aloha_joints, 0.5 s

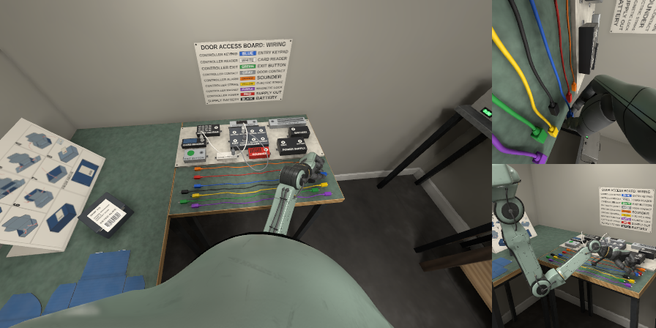R joints 8 5 114 -26 -63 -43, 628 -194 889, 18 -80 -58, 97 25 -3, 1, tips 19 42 149, 21 70 150, 8 54 75, -14 52 67. Torso joints 596. Base. Head 14 53. Camera 102 17 1568, 58 14 -80, 23 -97 0
[0.133, 0.095, 1.982, -0.450, -1.095, -0.746, 0.01, 0.019, 0.042, 0.149, 0.021, 0.070, 0.150, 0.008, 0.054, 0.075, -0.014, 0.052, 0.067, 0.596, 0.000, 0.000, 0.000, 0.236, 0.926]

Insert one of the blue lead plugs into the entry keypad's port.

[0.116, 0.151, 1.972, -0.445, -1.153, -0.749, 0.00, 0.021, 0.050, 0.146, 0.022, 0.062, 0.148, 0.008, 0.054, 0.075, -0.013, 0.051, 0.067, 0.596, 0.000, 0.000, 0.000, 0.234, 0.926]
